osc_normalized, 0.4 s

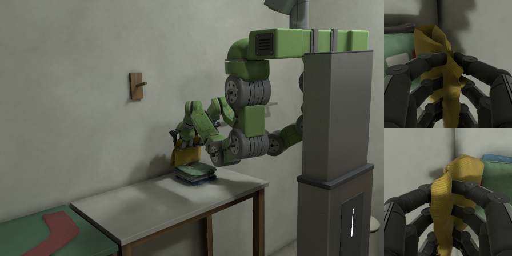R 655 -50 163, 64 9 -77, -77 4 -64, 3, tips 18 -11 145, 18 8 142, -18 8 143, -18 -9 144. L 659 37 164, 63 -14 -76, 77 -3 64, 3, tips 19 12 145, 18 -7 142, -18 -8 143, -18 9 145. Base. Camera -673 1040 579, 76 -62 -20, -64 -77 -4

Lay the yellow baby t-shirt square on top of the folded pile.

[-0.138, 0.011, -0.104, -0.005, -0.022, -0.012, 1.00, 0.000, 0.000, 0.000, 0.000, 0.000, 0.000, 0.000, 0.000, 0.000, 0.000, 0.000, 0.000, -0.135, 0.008, -0.101, -0.003, -0.014, -0.015, 1.00, 0.000, 0.000, 0.000, 0.000, 0.000, 0.000, 0.000, 0.000, 0.000, 0.000, 0.000, 0.000, 0.000, 0.000, 0.000]
